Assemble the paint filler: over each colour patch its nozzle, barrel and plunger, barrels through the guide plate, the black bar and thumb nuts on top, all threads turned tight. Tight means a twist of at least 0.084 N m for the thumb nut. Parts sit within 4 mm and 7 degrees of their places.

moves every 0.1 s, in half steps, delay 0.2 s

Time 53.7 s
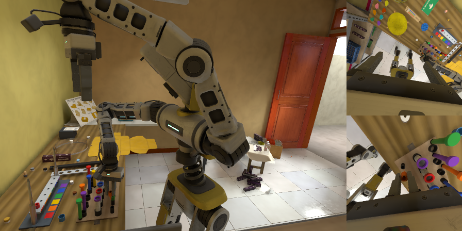C516 R438646435500600500400500508018e416569500 L447525363500600500444500583110e513500368

R405472499
R397490500
R395498500
R395500500
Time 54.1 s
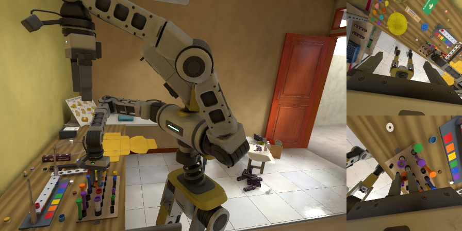C516 R419638435501600500400501508018e417563504 L447525363500600500444500583110e513501368

R397500498
R397500498
R395500500
R395500500e491500464
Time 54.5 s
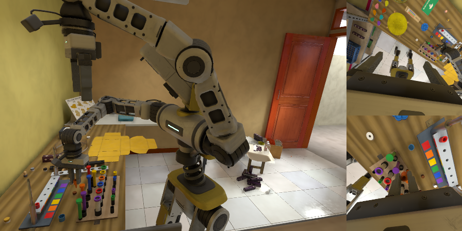C516 R396638435501600500400501508018e416564501 L447525363500600500444500583110e513501368

R397502500e490500456
R397510500
R403524501
R423548499
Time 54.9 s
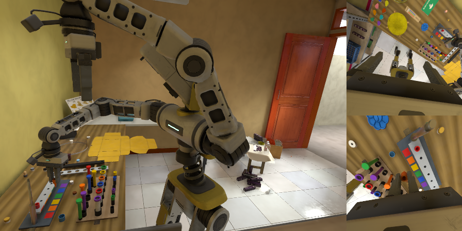C516 R374639435501600500400501508018e413565492 L447525363500600500444500583110e513500368

R448570499
R474568500
R492552499
R498528500
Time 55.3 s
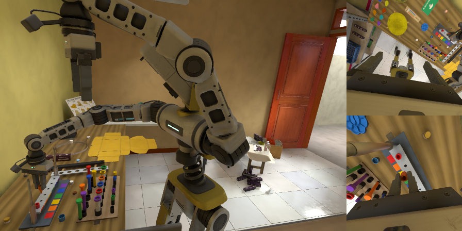C516 R362651435501600500400501508018e413574480 L447525363500600500444500583110e513500368

R500510500
hold
hold
R500518500
R500534500
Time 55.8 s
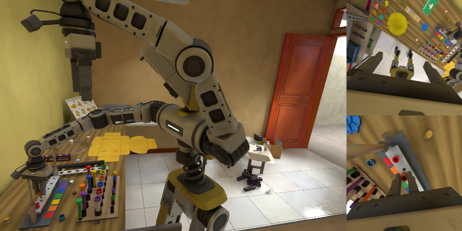C516 R362655434500600500400500508018e414576479 L447525363500600500444500583110e513500368

R500540498
R500534500
R500520500
hold
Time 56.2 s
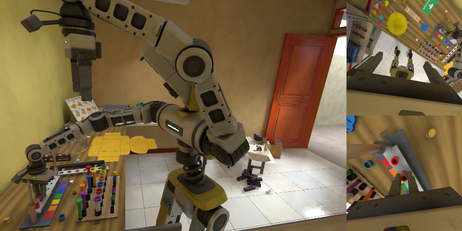C516 R362661434501600500400501508018e415581475 L447525363500600500444500583110e513500368

hold
hold
R500502500500500500517
hold
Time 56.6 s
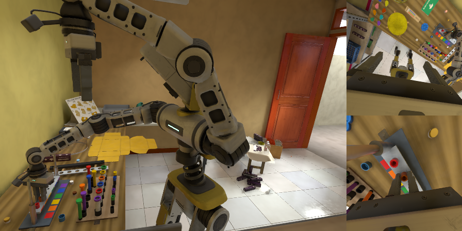C516 R362663434500600500400500508018e415581475 L447525363500600500444500583110e513500368

R500500500
hold
R500484500
R500458500e492468517
R509434509
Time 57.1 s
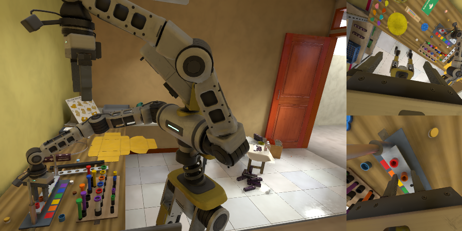C516 R362663434500600500400500508035e415581476 L447525363500600500444500583110e513500368

R523422523
R541430542
R558456561
R569480572
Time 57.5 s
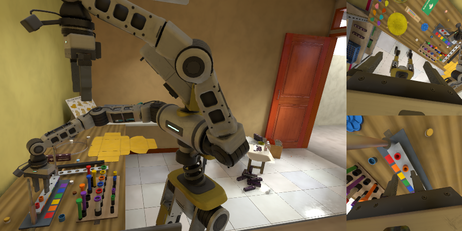C516 R365648438500600500400500508035e413570490 L447525363500600500444500583110e513501368

R574494575e530480601
R574500575
R574502575
R574502575
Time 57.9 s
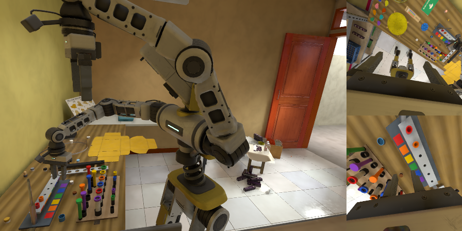C516 R380644453500600500400500508035e420566512 L447525364500600500445500583110e513500368

R576502575
R574502575
R574500575
R574500575
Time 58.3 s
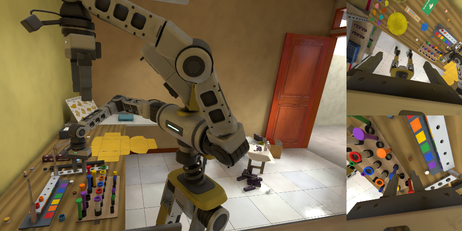C516 R396644469500600500400500508035e432565531 L447525363500600500444500583110e513500368

R574502575
R572506575
R572510575e594496551
R564528565e580498537 Le500500500
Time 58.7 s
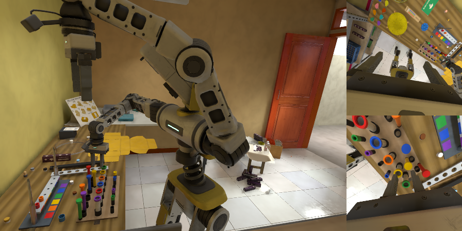C516 R412644486500600500400500508035e451564545 L447525363500600500444500583110e513500368

R549556551e546494519
R532566533e509494505
R518558517
R503538505
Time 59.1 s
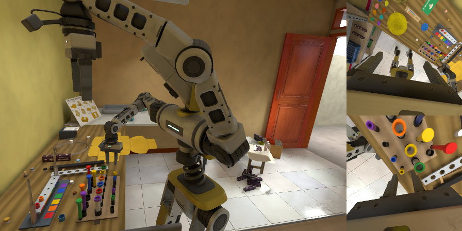C516 R425653499500600500400500508035e461563550 L447525364500600500444500583110e513501368

hold
R500504502
hold
R500500500
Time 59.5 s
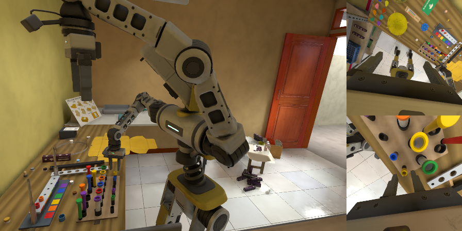C516 R426660500500600500400500508035e459563549 L447525363500600500444500583110e512501368

R500508500
R500524500
R500534500
R500532500
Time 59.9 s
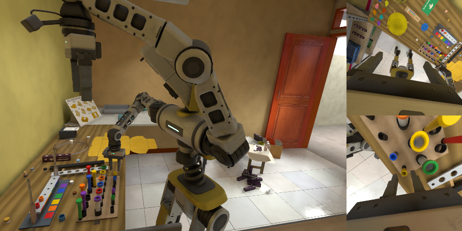C516 R426662500500600500400500508035e457564548 L447525363500600500444500583110e512501368

R500522500
hold
hold
hold
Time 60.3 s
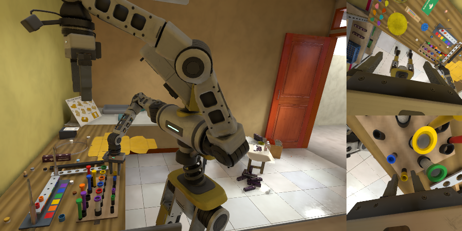C516 R426667500500600500400500508035e454564547 L447525363500600500444500583110e512501368

R500500500500500500478
hold
hold
hold
R500484500
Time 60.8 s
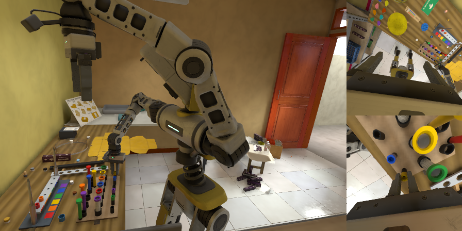C516 R426667500500600500400500508018e454564547 L447525363500600500444500583110e513501368

R500456500500500500493
R496428497500500500504
R493408493
R480402483
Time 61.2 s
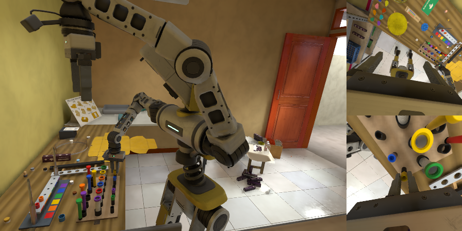C516 R426660500500600500400500508018e460563549 L447525363500600500444500583110e512501368

R462410468
R442436452
R426466437
R417488430
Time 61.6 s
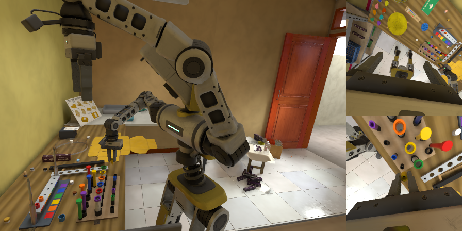C516 R420641495500600500400500508018e459563549 L447525364500600500444500583110e512501368

R413496429
R413500429e412506435
R415500430e417500430
R415500430e426498425
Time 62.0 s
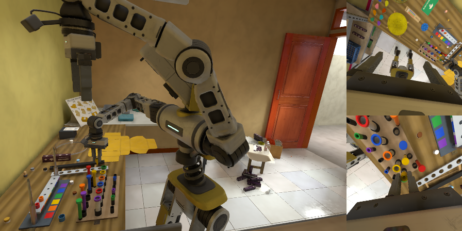C516 R402638480501600500400501508018e438565536 L447525363500600500444500583110e513500368

R415500430
R417500430
R417498430
R417504432
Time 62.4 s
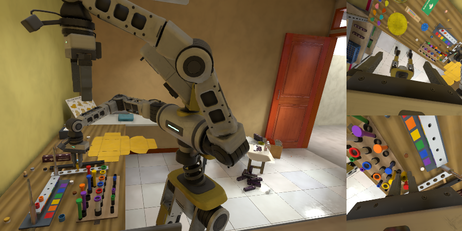C516 R384638465501600500400501508018e423565518 L447525363500600500444500583110e513500368

R417512432
R425532441e470520397
R444560454e483528407
R465574473
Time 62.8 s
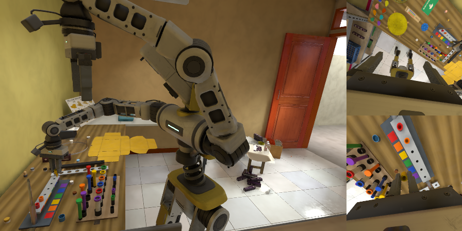C516 R366640450501600500400501508018e415568496 L447525363500600500444500583110e513500368

R485568490
R496544501
R499520504
hold
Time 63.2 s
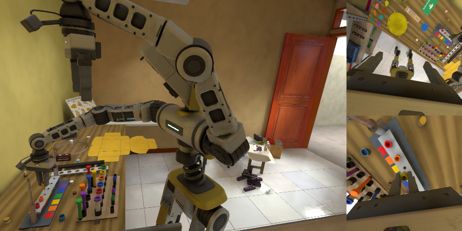C516 R359654445501600500400501508018e414576485 L447525363500600500444500583110e513500368

R500500500
hold
R500508500
R500524500
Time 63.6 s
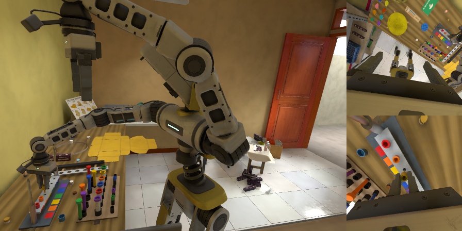C516 R359655445500600500400500508018e414576485 L447525363500600500444500583110e513500368

R500536500
R500536500
R500526500
R500512502
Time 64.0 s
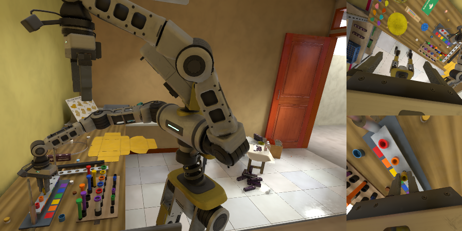C516 R359661445501600500400501508018e414580483 L447525363500600500444500583110e513500368

hold
hold
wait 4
R500500502500500500517
hold
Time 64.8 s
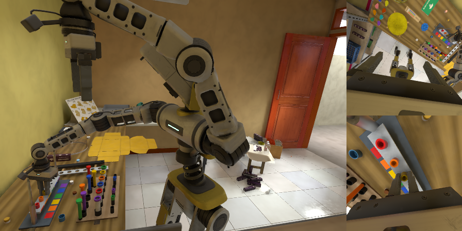C516 R359663445500600500400501508018e415580482 L447525363500600500444500583110e513500368

hold
hold
R500488500
R502462500
R514440500
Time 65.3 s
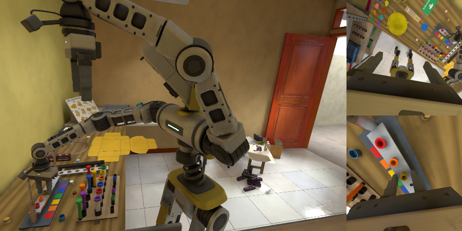C516 R359663445501600500400501508035e415580483 L447525363500600500444500583110e513500368

R534428501
R560440502e504452569
R584464504
R598486506
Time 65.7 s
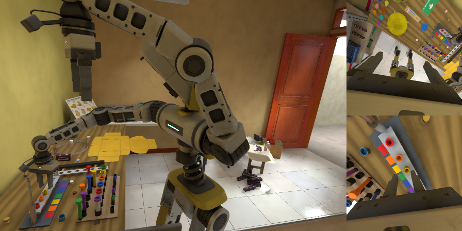C516 R364650445500600499400500508035e414571495 L447525363500600500444500583110e513500368

R602498504
R602502504
R602502504
R602502504
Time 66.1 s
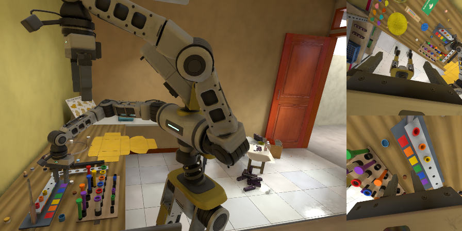C516 R385646446500600500400500508035e418568508 L447525363500600500444500583110e513500368

R602502504
R602500504e511494524
R602500504
R600502504
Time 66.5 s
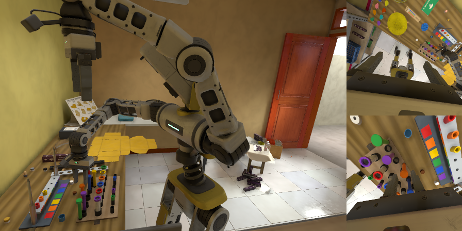C516 R407647447500600500400500508035e421568515 L447525363500600500444500583110e513500368

R600508506
R591524503
R576546503
R552556501
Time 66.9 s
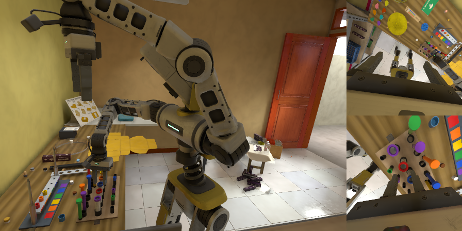C516 R429648448500600500400500508035e422570516 L447525364500600500444500583110e513500368

R526550502
R508536501
hold
hold
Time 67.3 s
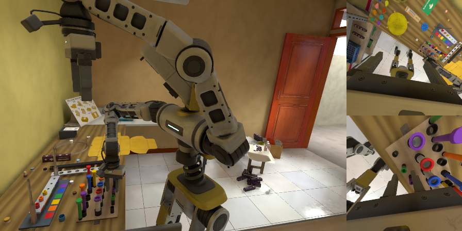C516 R438658449500600500400500508035e421575513 L447525363500600500444500583110e513500368

hold
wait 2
R500500498
hold
hold
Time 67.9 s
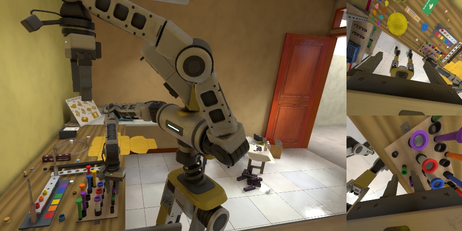C516 R438659449500600500400500508035e421576513 L447525363500600500444500583110e513500368

hold
R498516500
R498532500e496508487
R500536500
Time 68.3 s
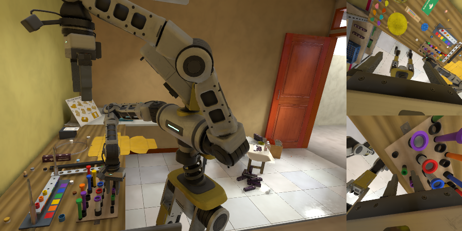C516 R438661448500600500400500508035e421576512 L447525363500600500444500583110e513500368

R500528498
R500516500
hold
hold
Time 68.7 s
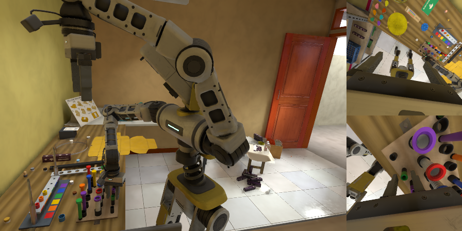C516 R438667448500600500400500508035e421578510 L447525363500600500444500583110e513500368

R500500500500500500478
hold
hold
hold
R500496500
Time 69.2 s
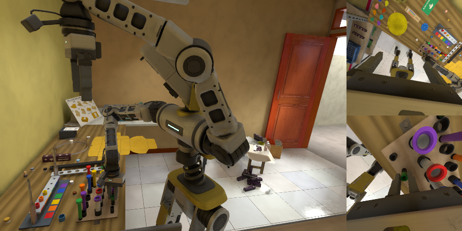C516 R438667448500600500400500508018e421578510 L447525363500600500444500583110e513500368

R500472500500500500493
R498444500500500500504
R496420501
R488406500
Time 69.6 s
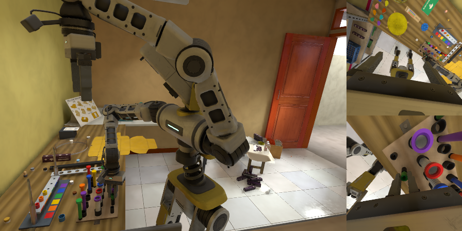C516 R438661448500600500400500508018e421576512 L447525363500600500444500583110e513500368

R467406504
R445418506
R422446507
R404474507
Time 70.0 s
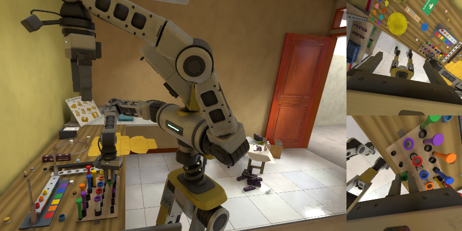C516 R431641449500600500400500508018e424568519 L447525363500600500444500583110e513500368

R396492508e498484500
R394498509e495486493
R394500509e492496487
R394500509
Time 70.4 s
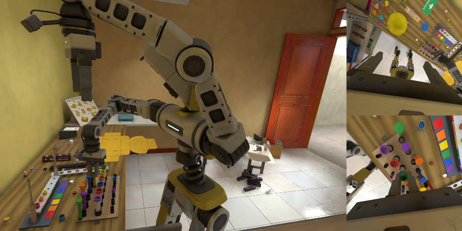C516 R410638451501600500400501508018e424564519 L447525363500600500444500583110e513500368

R394500509
R394500509
R394500507
R394502509
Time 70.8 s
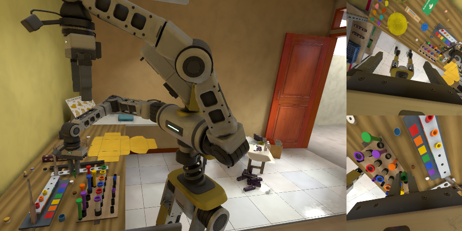C516 R386638453501600500400501508018e421565514 L447525363500600500444500583110e513501368

R396510510
R402522509
R422548507
R445570504
